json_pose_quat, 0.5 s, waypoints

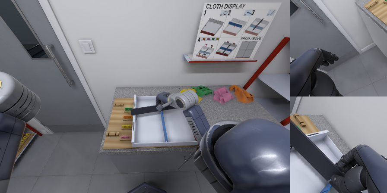R 442 -303 152, 16 -1 -99, 99 -1 16, 0, tips 17 39 123, 22 54 126, 4 50 125, -12 46 121, -28 49 109. L 357 383 263, -1 0 -100, -94 34 0, 96, tips 15 12 123, 21 -106 124, 4 -106 125, -13 -107 122, -28 -104 102. Base. Head -26 44. Camera 107 -37 646, 64 -32 -70, -44 -90 0
{"right": {"position": [0.442, -0.303, 0.152], "rotation": [0.057, 0.709, 0.701, 0.053], "gripper": 0.000, "thumb": [0.017, 0.039, 0.123], "index": [0.022, 0.054, 0.126], "middle": [0.004, 0.050, 0.125], "ring": [-0.012, 0.046, 0.121], "little": [-0.028, 0.049, 0.109]}, "left": {"position": [0.357, 0.383, 0.263], "rotation": [0.003, 0.575, -0.818, 0.000], "gripper": 0.096, "thumb": [0.015, 0.012, 0.123], "index": [0.021, -0.106, 0.124], "middle": [0.004, -0.106, 0.125], "ring": [-0.013, -0.107, 0.122], "little": [-0.028, -0.104, 0.102]}, "base": [0.000, 0.000, 0.000], "head": [-0.459, 0.772]}

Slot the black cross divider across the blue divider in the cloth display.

{"right": {"position": [0.433, -0.326, 0.138], "rotation": [0.060, 0.747, 0.660, 0.049], "thumb": [0.016, 0.069, 0.107], "index": [0.019, 0.033, 0.114], "middle": [0.004, 0.042, 0.121], "ring": [-0.011, 0.042, 0.119]}}
